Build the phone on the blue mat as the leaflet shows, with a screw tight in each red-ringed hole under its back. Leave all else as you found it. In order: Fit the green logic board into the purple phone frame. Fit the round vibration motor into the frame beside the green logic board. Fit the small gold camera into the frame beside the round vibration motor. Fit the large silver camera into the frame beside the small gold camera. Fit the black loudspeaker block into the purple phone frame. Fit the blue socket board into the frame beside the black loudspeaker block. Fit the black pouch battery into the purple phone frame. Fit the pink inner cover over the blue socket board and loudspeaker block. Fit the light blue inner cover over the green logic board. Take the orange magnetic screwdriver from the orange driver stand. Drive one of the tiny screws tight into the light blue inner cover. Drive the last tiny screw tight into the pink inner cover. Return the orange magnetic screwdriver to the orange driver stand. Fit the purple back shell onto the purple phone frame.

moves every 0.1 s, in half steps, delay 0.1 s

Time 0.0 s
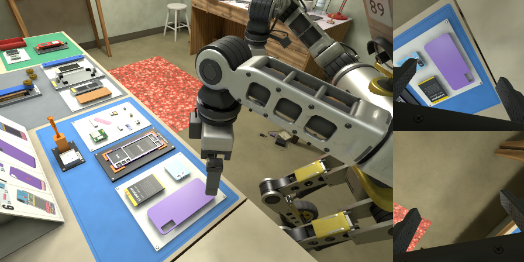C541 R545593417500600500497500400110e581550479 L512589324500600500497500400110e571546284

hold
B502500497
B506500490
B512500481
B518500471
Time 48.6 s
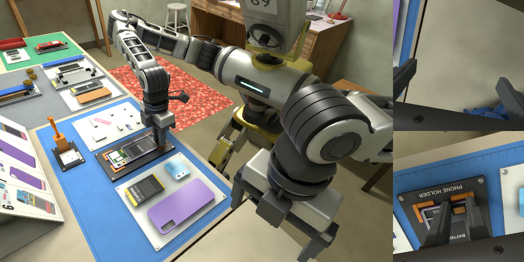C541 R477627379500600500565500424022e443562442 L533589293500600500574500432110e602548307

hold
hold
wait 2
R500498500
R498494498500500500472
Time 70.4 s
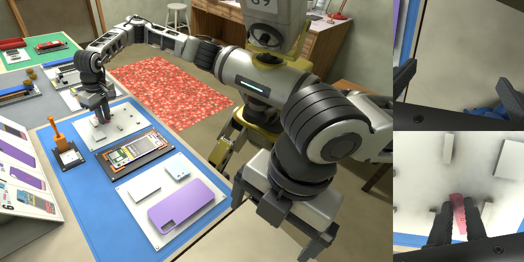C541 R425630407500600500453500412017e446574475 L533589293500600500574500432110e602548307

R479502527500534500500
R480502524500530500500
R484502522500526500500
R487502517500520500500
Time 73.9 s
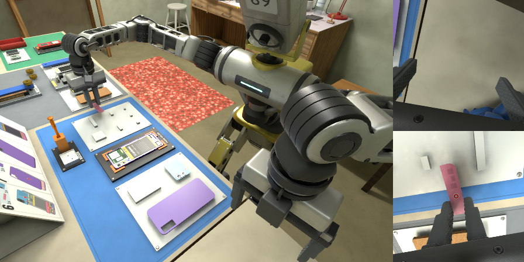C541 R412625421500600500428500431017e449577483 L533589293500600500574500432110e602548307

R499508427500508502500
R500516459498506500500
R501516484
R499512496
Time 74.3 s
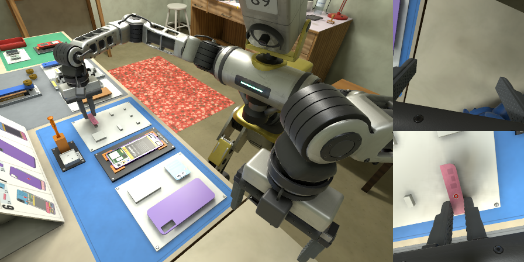C541 R413627407500600500423500436017e445572472 L533589293500600500574500432110e602548307

R500506500
hold
hold
R500502500
R500504500500500500510
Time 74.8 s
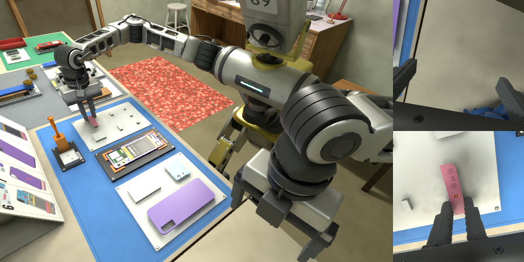C541 R413628407500600500423500436017e445573471 L533589293500600500574500432110e602548307

hold
hold
hold
R500498500
R500486500
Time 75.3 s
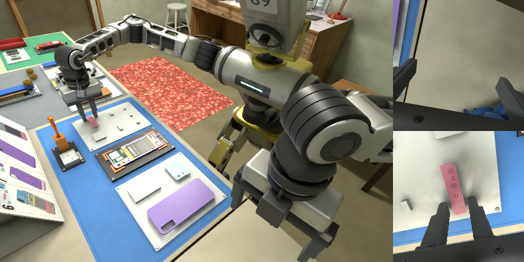C541 R413628407500600500423500436027e445573471 L533589293500600500574500432110e602548307

R500474500
R500480500
R500492500
hold
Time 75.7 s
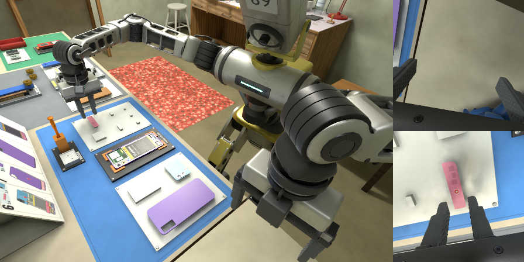C541 R413625407500600500423500436027e445572471 L533589293500600500574500432110e602548307

hold
R502498498502522500513
R503496495502546500526
R505494493500566500500e502488498
R507494493500580500512
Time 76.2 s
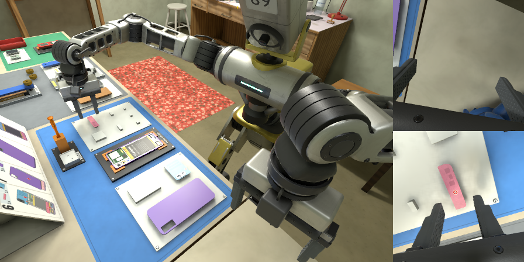C541 R413624406500600500416500445041e445572471 L533589293500600500574500432110e602548307

R507494493500588502500
R507498493500590500513
R508498490500590500500
R508498490500588500500
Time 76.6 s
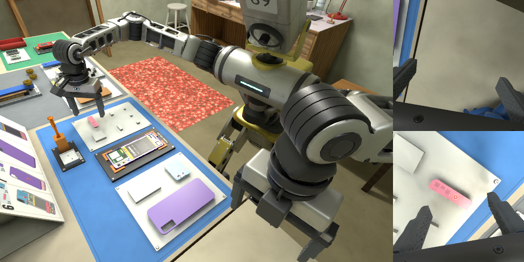C541 R414623404500600500401500512078e445570470 L533589293500600500574500432110e602548307

R507498493500578500500e501490496
R505498495500566500500
R503498495500548500500
R502500498500532500503
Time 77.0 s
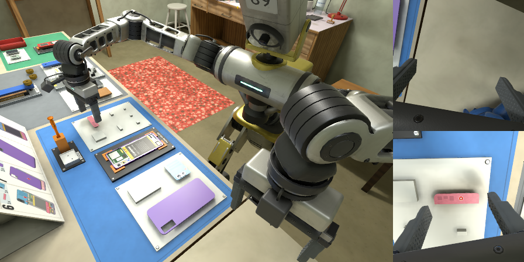C541 R416623403500600500425500566078e445569469 L533589293500600500574500432110e602548307

R502504500500516500500
R502506500
hold
R498502500500500500500
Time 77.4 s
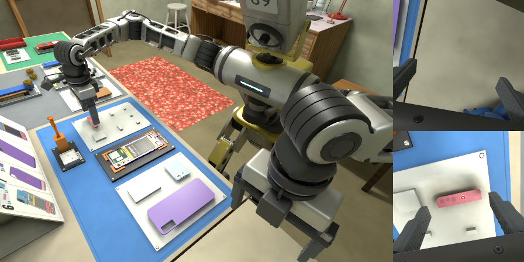C541 R416623402500600500435500576081e445569469 L533589293500600500574500432110e602548307

hold
R500500500
hold
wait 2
R500514500
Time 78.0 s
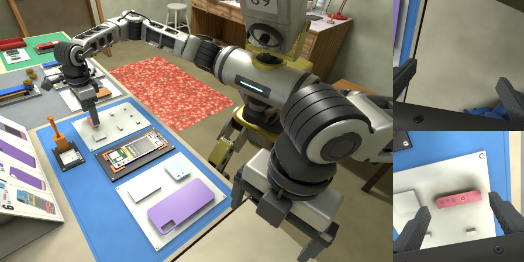C541 R416623402500600500435500576081e444569469 L533589293500600500574500432110e602548307

R500526500
R500524500
R500516500
R500508500
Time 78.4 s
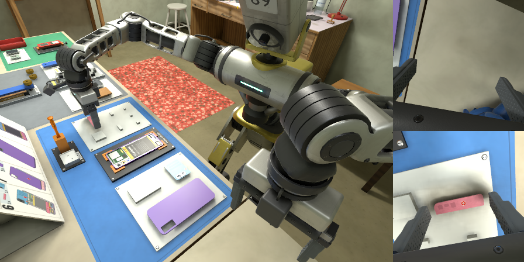C541 R416628402500600500435500576081e444570469 L533589293500600500574500432110e602548307

hold
R500500500
R500500500500500500484
hold
hold
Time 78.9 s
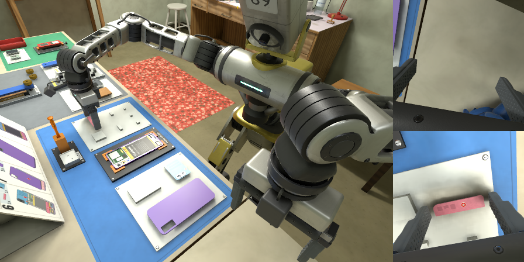C541 R416628402500600500435500576081e444570469 L533589293500600500574500432110e602548307

hold
R500498500500500500496
R500494500
R500490500
R500484500
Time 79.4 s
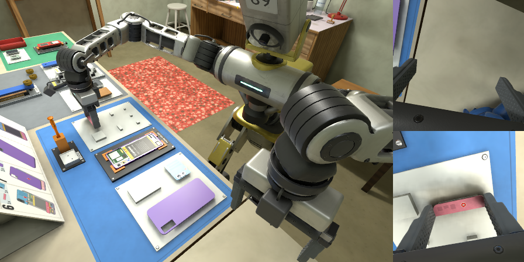C541 R416628402500600500435500576068e444570469 L533589293500600500574500432110e602548307

R500484500
R500488500
hold
R500498500
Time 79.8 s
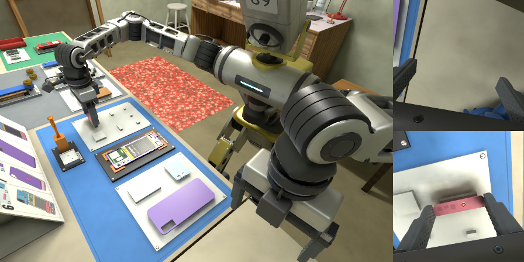C541 R416625402500600500435500576068e444570469 L533589293500600500574500432110e602548307

hold
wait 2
R513496495500478500500
R530494488500452500500
R545494483500428500500e502492500
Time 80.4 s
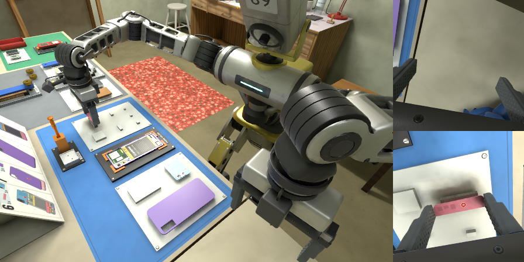C541 R416624402500600500434500575068e444569469 L533589293500600500574500432110e602548307

R555496481500412500500e502492498
R559498480500406500500e499496496
R559500478500406498500e498496492
R559500478500406498500e498496488
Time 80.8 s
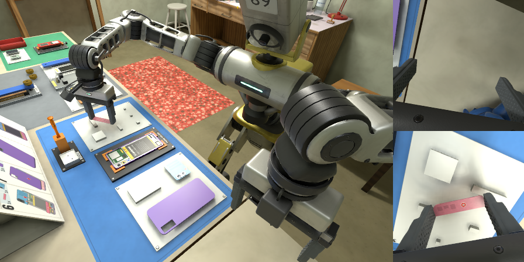C541 R427623398499600500403499526068e444568468 L533589293500600500574500432110e602548307

R559500478500404500500e497496486
R559500480500404500500e496494482
R559500478500406498500e496494480
R559500478500406498500e495496476
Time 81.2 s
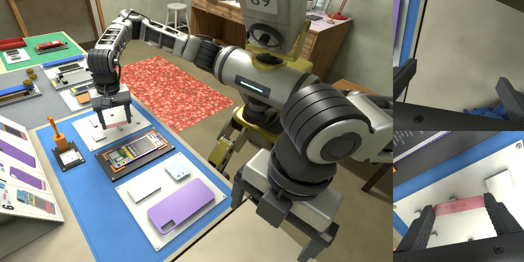C541 R442623393499600500415500447068e444567465 L533589293500600500574500432110e602548307

R559500480500404500500e497494474
R559502480500404500500e498490468
R559502478500406498500e496492470
R559502478500406498500e497494464
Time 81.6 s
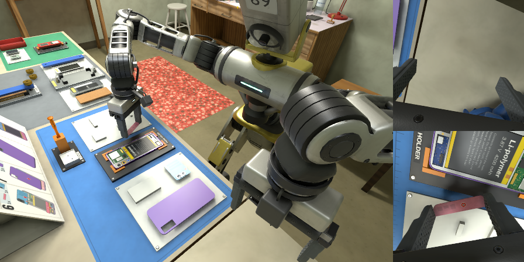C541 R455623388499600500473500404068e443565459 L533589293500600500574500432110e602548307

R557504480500406500500e497494464
R551506481500416500500
R543506483500430500500
R530508488500450500500
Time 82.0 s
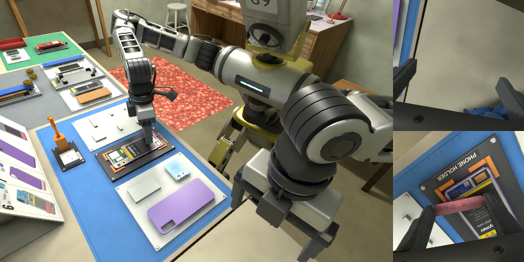C541 R467624384500600500541500409068e442564451 L533589293500600500574500432110e602548307

R519508494500468500500
R510508498500484498500
R504508499
R500504500500500500500
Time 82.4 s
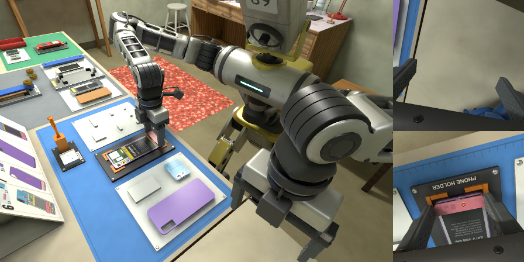C541 R472626382500600500564500423068e442565447 L533589293500600500574500432110e602548307

hold
hold
R500502498500500500500
hold
R500504500
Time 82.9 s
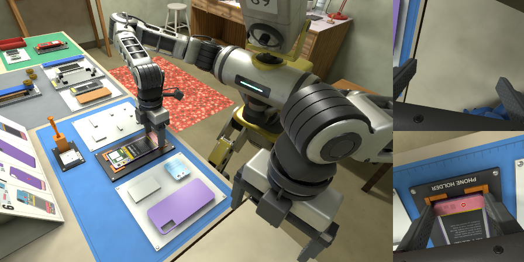C541 R472627382500600500565500424068e442565447 L533589293500600500574500432110e602548307

R498502500500500500510
R498502500500500500507
hold
hold
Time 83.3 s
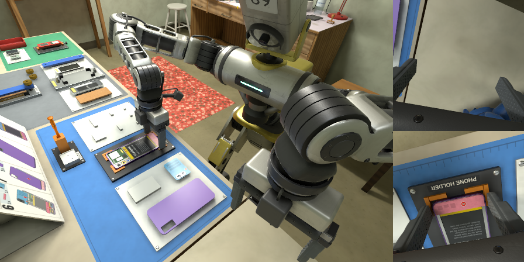C541 R472627382500600500565500424075e442565447 L533589293500600500574500432110e602548307

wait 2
R500496500
R500492500500500500460
R500492500500500500460
R500498498500500500460
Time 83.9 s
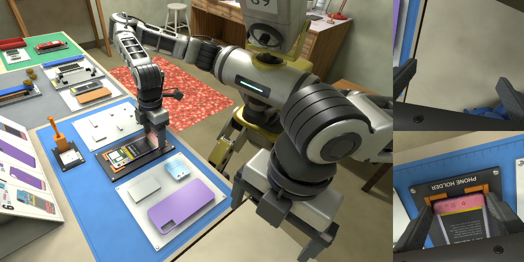C541 R472627382500600500565500424067e442565447 L533589293500600500574500432110e602548307

R500500498500500500489
R500502500
R500504500
R500508500
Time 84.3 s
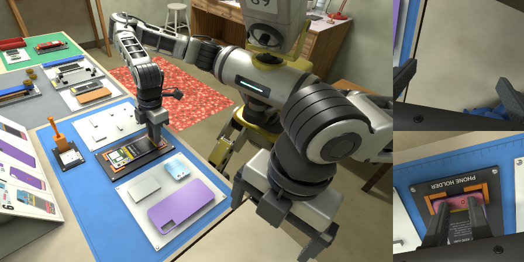C541 R472626382500600500565500424026e442565447 L533589293500600500574500432110e602548307

R500516500
R500522500
R500530500e499504496
R500536500
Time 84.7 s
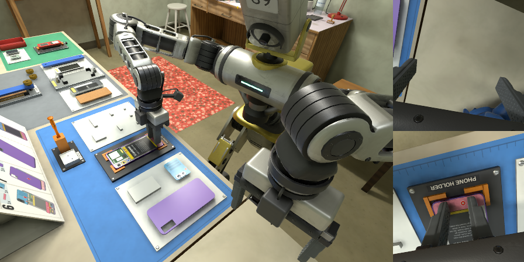C541 R472627382500600500565500424026e442566447 L533589293500600500574500432110e602548307

hold
hold
R500518500
R500500500
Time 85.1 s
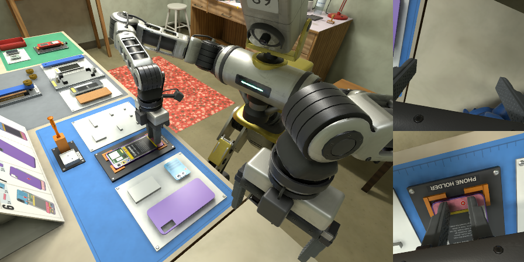C541 R472627382499600499565500424026e442565447 L533589293500600500574500432110e602548307

R505488493
R513478483500500500515
R519478472
R523486465498500500527
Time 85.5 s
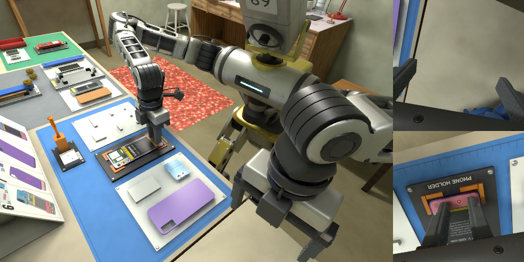C541 R473625380500600500565500424030e442564444 L533589293500600500574500432110e602548307

R533494452
R542498438500500500516e519482423
R548498433
R546498435500500500508
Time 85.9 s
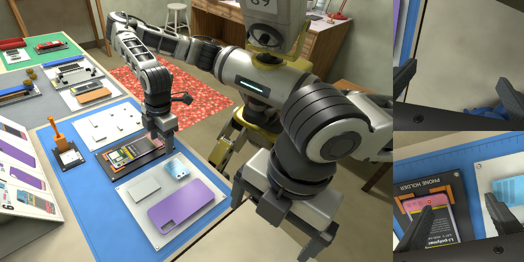C541 R481623369500600500565500424073e445560431 L533589293500600500574500432110e602548307

R539500443
R533500452
R525498464
R518498476
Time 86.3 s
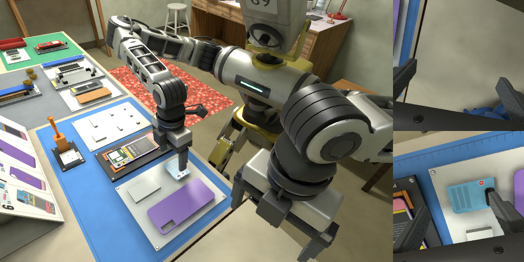C541 R489623358500600501565501424081e451559416 L533589293500600500574500432110e602548307

R508504488
R502506498
R498506500
hold
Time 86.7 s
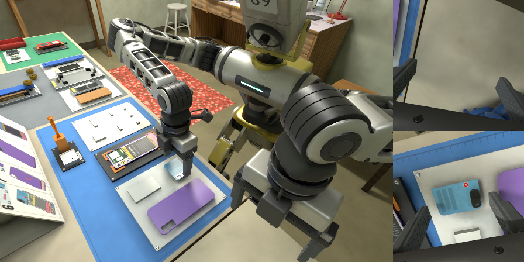C541 R492623353500600500565500424081e452560413 L533589293500600500574500432110e602548307

R500500500
hold
R500502502
R500514502
R500526502
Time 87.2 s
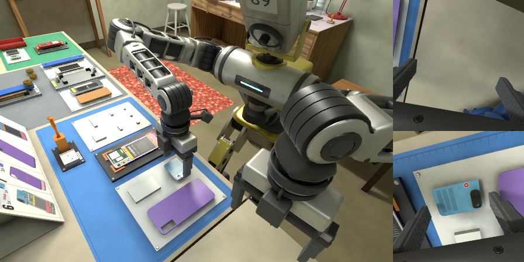C541 R492624353500600500565500424081e452560413 L533589293500600500574500432110e602548307

R500524500
R500516500e502500498
R500508500
hold
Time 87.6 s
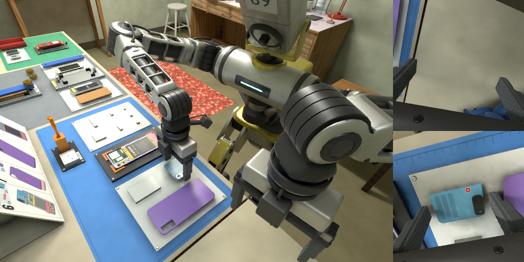C541 R492628354500600500565500424081e452561412 L533589293500600500574500432110e602548307

R500500500
R500500500500500500484
hold
hold
hold
